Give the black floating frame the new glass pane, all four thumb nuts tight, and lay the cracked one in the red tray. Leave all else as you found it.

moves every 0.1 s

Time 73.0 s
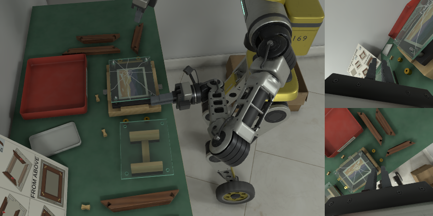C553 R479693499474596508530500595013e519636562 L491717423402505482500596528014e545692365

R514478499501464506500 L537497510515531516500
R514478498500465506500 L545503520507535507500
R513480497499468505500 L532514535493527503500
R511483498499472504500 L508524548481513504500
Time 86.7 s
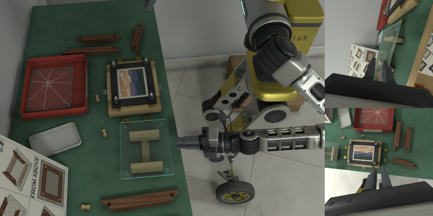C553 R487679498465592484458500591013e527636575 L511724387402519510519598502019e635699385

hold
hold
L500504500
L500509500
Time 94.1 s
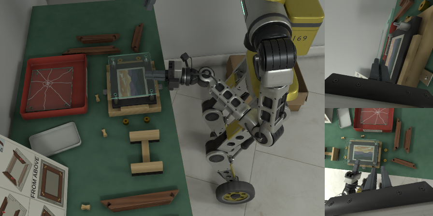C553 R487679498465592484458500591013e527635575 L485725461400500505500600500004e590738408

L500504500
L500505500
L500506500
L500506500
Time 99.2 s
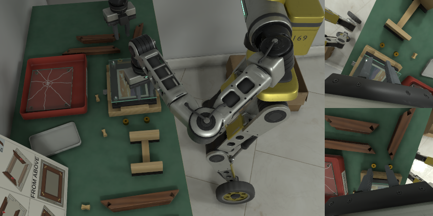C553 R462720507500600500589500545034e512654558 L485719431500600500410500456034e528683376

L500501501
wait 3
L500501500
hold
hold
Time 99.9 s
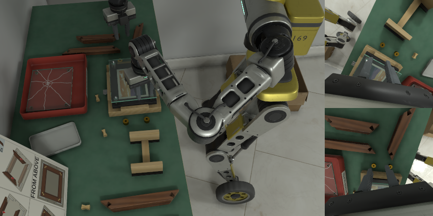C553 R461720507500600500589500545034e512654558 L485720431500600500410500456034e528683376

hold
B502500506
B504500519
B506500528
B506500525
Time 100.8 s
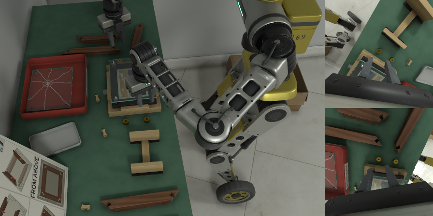C553 R458720498500600500586500551034e505654552 L487720424500600500414500450034e533683371

hold
hold
R500502500 L500502500
R500506500 L500506500e501497498
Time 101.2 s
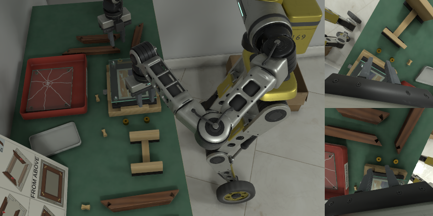C553 R458720498500600500586500551034e505654552 L487720424500600500414500450034e533683371

R500515500 L500515500e502496497
R500523500 L500522500e504502497
R499528499 L500528499
R499531499 L500531499
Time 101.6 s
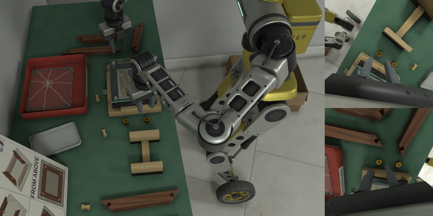C553 R458730498500600500586500551034e504659551 L487730424500600500414500450034e534684370

R500532500 L500532500
R500531500 L500531500
R500527500 L500528500
R500523500 L500523500
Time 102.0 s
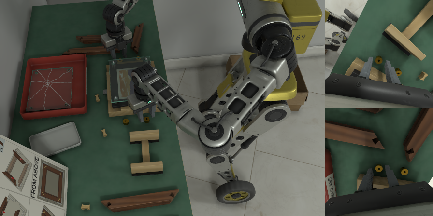C553 R458743498500600500586500551034e503665550 L487743424500600500414500450034e535689371

R500515500 L500514500
R500507500 L500506501
R500502500 L500502500
hold
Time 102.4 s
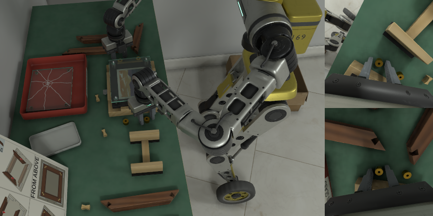C553 R458746498500600500586500551034e503668549 L487746424500600500414500450034e536690371

L500500500
R500500500500500500466 L500499500500500500466
hold
hold
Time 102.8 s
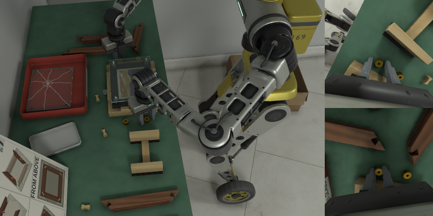C553 R458746498500600500586500551019e503668549 L487746424500600500414500450034e536690371

hold
hold
hold
hold
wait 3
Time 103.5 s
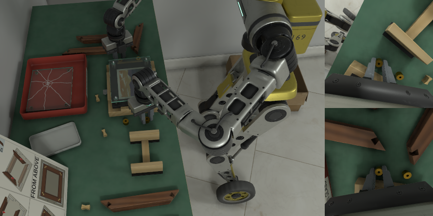C553 R458746498500600500586500551019e503668549 L487746424500600500414500450019e536690371

R500497500 L500496500
R500493501 L500489499
R500484503 L500477494500498500500
R500475506500499500500 L500468490500495500500
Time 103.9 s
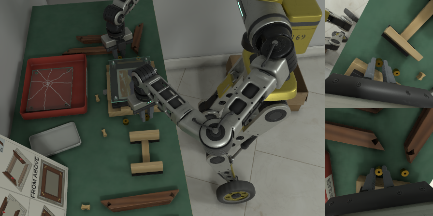C553 R458741499500600500586500551019e503666550 L487739422500600500415500448019e536688370

R501468507500495500500 L497467491500483500500
R504467505500489500500 L492473495500469500500
R509473501500478500500 L487480500500455500500
R515479496501468500500 L484485505500447499500
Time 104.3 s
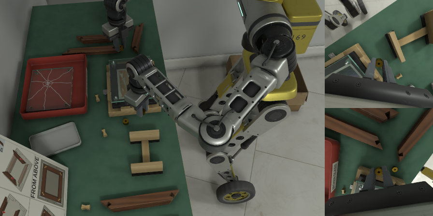C553 R460729500500600500571500570019e505659555 L483728421500600500451500413019e534685370

R519484492501461500500 L482488509500443500500
R521487489500457499500e502492503 L482489512500442500500
R522490488500455499500e501492501 L482490514500441500500e482491516
R522491487500454500500 L481491515500441500500e483489516
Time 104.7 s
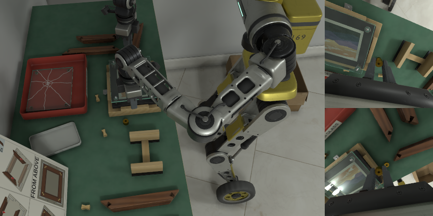C553 R468724496500600500524500597019e506656556 L476724425500600500524500403019e527684377

R522493486500454500500 L481492514500442500500e484494518
R522493486500455500500 L482494514500442500500e485496519
R522494486500455500500 L481495514500442500500e486490517
R522495486500456500500 L482496513500442500500
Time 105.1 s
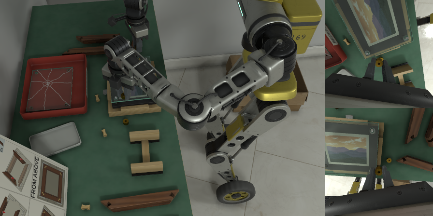C553 R479721489499600500451500587019e506654556 L467721432500600500593500464019e521680385

R519499488500460499500 L482496512500442500500
R516503490500467499500 L483498511500445501500
R511508493500478500500 L486504509500456501500
R506511495500488500500 L490509506500468500500
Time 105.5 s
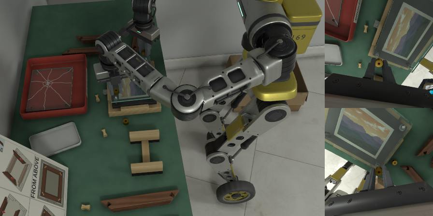C553 R485722486500600500420500559019e505656554 L461722436500600500594500534019e517680392

R502510497 L495510503500482500500
R500506499500499500500 L498509502
R500502500
L500502500500500500500
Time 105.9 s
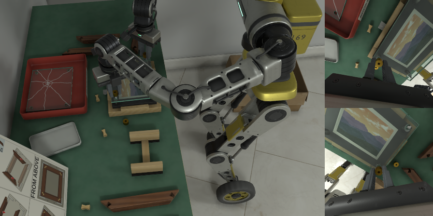C553 R485725485500600500418500558019e505657553 L460725437500600500590500544019e516681394

R500500500
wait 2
L501500500
R501500500 L501500499
R501500500500499500500
R500501500 L500501499
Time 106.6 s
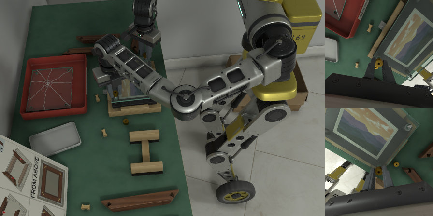C553 R485725485500600500418500557019e505657554 L460725437500600500590500544019e516682394

R500503500 L500503500
R500505500 L500505500
R500507500 L500507500
R500508500 L500508500
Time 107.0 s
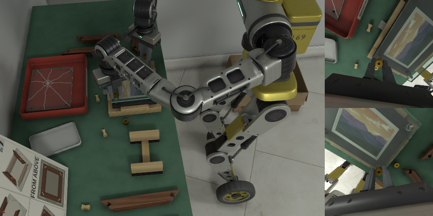C553 R485727485500600500418500557019e505658553 L460727437500600500590500544019e517683394

R501506500 L500506500
R500504500 L500504500
hold
R500502500
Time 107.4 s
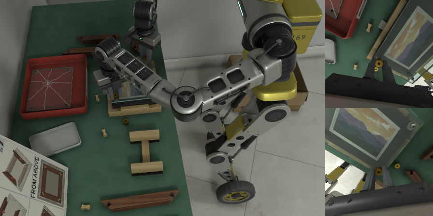C553 R485728485500600500418500557019e504659553 L460728437500600500590500544019e517683394

hold
hold
R500502500500525500500 L500502500500524500500
R500502500500550500500e500495498 L500502499500549500500
R500502500500560500500 L500502500500560500500
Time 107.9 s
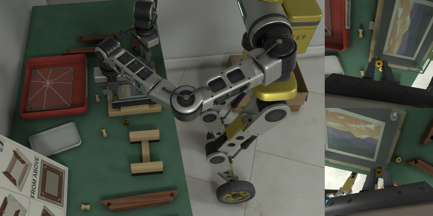C553 R485728485500600500451500587019e504658553 L460728437500600500600500501019e517682393

R501502499500561500500 L500502500500561500500
R501502499500561500500 L499502500500562500500
R501502499500561500500 L499502500499562500500
R501502499500561500500e500495497 L499502500499561500500
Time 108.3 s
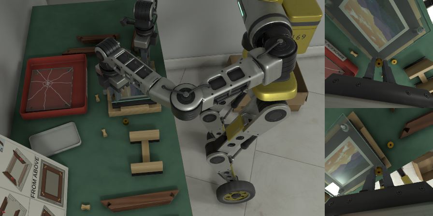C553 R485728485500600500527500596019e504657553 L460728437500600500571500430019e516680393

R501501499499561500500 L499502500500561500500
R501501499499561500500 L500502500500561500500
R500501498499562500500 L500502500500562500500
R500501498499562500500e500495497 L500502500500562500500
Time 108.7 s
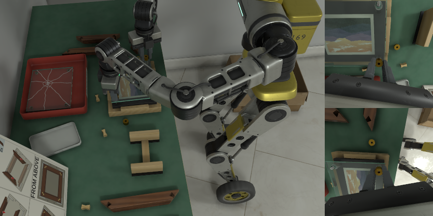C553 R485728485500600501596500529019e505655552 L460728437500600500479500402019e516678392

R500501498499561500500 L500502501500561500500
R500501498499561500500 L500502501500561500500
R500501498499561500500 L500501501500562500500
R500501498499561500500e501493498 L500501501500562500500
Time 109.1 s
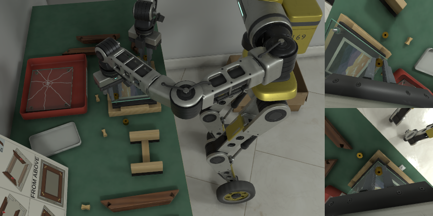C553 R485728485500600500583500444019e505654551 L460728437500600500411500455019e516676392

R499501498499561500500 L500501501500561500500
R499501498499562500500 L500501501500561500500
R499501498499562500500 L501501500500561500500
R499500499500561501500 L501501500500561500500
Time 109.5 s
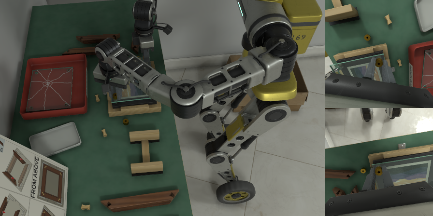C553 R485728485501600500509500400019e505651551 L460728437500600500409500541019e516675392

R499500499500561501500e501491495 L501501500500561500500
R499500499499562500500 L501501500500561500500
R499500499499562500500 L501501500500561500500
R499500499500561500500 L501501500500561500500
